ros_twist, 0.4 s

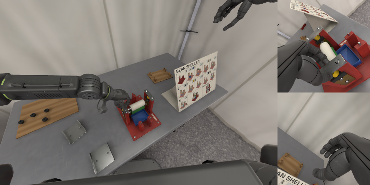R 531 -361 1226, 28 10 -96, 90 33 29, 35, tips 12 15 104, 18 63 105, 3 63 105, -11 64 102, -23 65 92. L 395 45 922, -1 1 -100, -44 90 1, 17, tips 12 -24 104, 20 -53 105, 6 -53 105, -8 -36 47, -18 -36 42. Base. Camera 130 -8 1335, 64 -6 -77, -9 -100 0

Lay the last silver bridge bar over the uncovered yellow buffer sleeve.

right_twist: {linear: {x: 0.000, y: 0.000, z: 0.000}, angular: {x: 0.00, y: 0.00, z: 0.00}}
right_gripper: {position: 0.035}
right_thumb: {thumb_x: 0.000, thumb_y: 0.000, thumb_z: 0.000}
right_index: {index_x: 0.000, index_y: 0.000, index_z: 0.000}
right_middle: {middle_x: 0.000, middle_y: 0.000, middle_z: 0.000}
right_ring: {ring_x: 0.000, ring_y: 0.000, ring_z: 0.000}
right_little: {little_x: 0.000, little_y: 0.000, little_z: 0.000}
left_twist: {linear: {x: -0.002, y: -0.001, z: -0.006}, angular: {x: 0.00, y: 0.00, z: 0.00}}
left_gripper: {position: 0.002}
left_thumb: {thumb_x: -0.003, thumb_y: 0.014, thumb_z: 0.007}
left_index: {index_x: 0.003, index_y: -0.009, index_z: 0.004}
left_middle: {middle_x: 0.000, middle_y: -0.005, middle_z: 0.003}
left_ring: {ring_x: 0.000, ring_y: 0.000, ring_z: 0.000}
left_little: {little_x: 0.000, little_y: 0.000, little_z: 0.000}
cmd_vel: {linear: {x: 0.000, y: 0.000}, angular: {z: 0.000}}
